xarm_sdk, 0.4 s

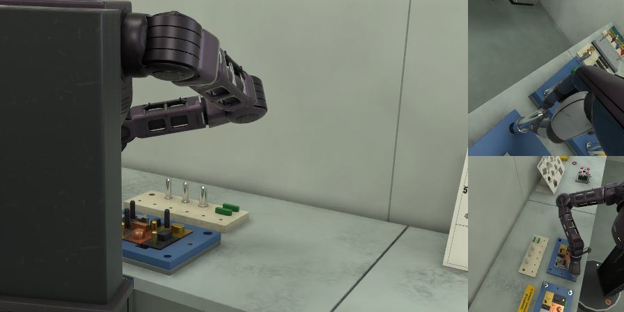R 311 94 925, 1 0 -100, 13 99 0, 5, tips 14 27 104, 14 50 105, 5 38 52, -8 35 47, -19 35 43. Base. Camera -949 -392 1371, 96 11 -25, 13 -99 3
arm.set_servo_cartesian([311.1, 93.8, 924.6, 179.8, 0.4, 172.5])
arm.set_gripper_position(50)
arm.move_thumb(13.8, 26.9, 104.4)
arm.move_index(13.9, 50.2, 105.3)
arm.move_middle(5.4, 38.2, 52.5)
arm.move_ring(-8.1, 35.4, 47.1)
arm.move_little(-18.5, 34.8, 42.5)
base.move(0.0, 0.0, 0.0)

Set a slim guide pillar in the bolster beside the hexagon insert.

arm.set_servo_cartesian([310.8, 94.0, 922.8, 179.8, 0.2, 172.5])
arm.set_gripper_position(0)
arm.move_thumb(14.9, 37.0, 101.4)
arm.move_index(15.2, 40.7, 101.9)
arm.move_middle(5.4, 38.2, 52.4)
arm.move_ring(-8.2, 34.6, 47.8)
arm.move_little(-18.1, 34.9, 43.3)
base.move(0.0, 0.1, 0.0)
